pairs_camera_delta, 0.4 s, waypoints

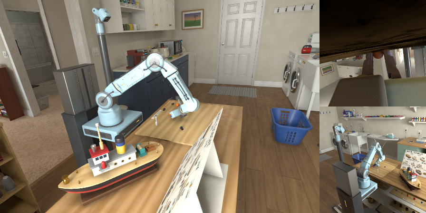R 103 55 1218, -46 34 82, -78 29 -56, 21. Base. Camera 1390, -6 -92 -39

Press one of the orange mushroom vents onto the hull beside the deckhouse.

position x=-5 y=-14 z=-12 rotation rx=-1.3 ry=+0.4 rz=-0.8 grip=-21 | base forward=+0 left=+0 turn_left=+0.0
